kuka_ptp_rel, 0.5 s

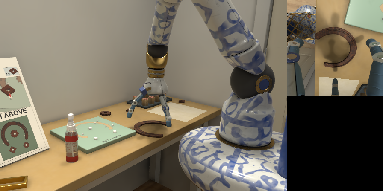R joints -41 31 -64 131 43 43 -22, 385 -79 49, 0 0 -100, 85 -52 0, 142, tips 0 -91 141, 78 45 141, -78 45 141. Torso joints 480. Base. Camera -24 780 383, 45 -85 -26, -88 -48 3

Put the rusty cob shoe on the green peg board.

PTP_REL {A1 -3.47, A2 2.68, A3 -4.27, A4 0.96, A5 4.16, A6 1.94, A7 13.13}
SET_torso({t1 -1.1})
